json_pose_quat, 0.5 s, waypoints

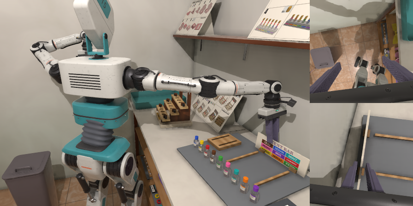R 143 -870 903, -9 -17 -98, -64 77 -8, 26. L 351 266 1116, 0 0 -100, 51 -86 0, 128. Base. Camera -793 -574 1407, 89 28 -36, 30 -95 -1
{"right": {"position": [0.143, -0.870, 0.903], "rotation": [0.070, 0.335, -0.937, 0.068], "gripper": 0.026}, "left": {"position": [0.351, 0.266, 1.116], "rotation": [0.001, 0.965, 0.262, 0.001], "gripper": 0.128}, "base": [0.000, 0.000, 0.000]}

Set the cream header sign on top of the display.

{"right": {"position": [0.143, -0.871, 0.896], "rotation": [0.068, 0.334, -0.937, 0.072], "gripper": 0.000}}
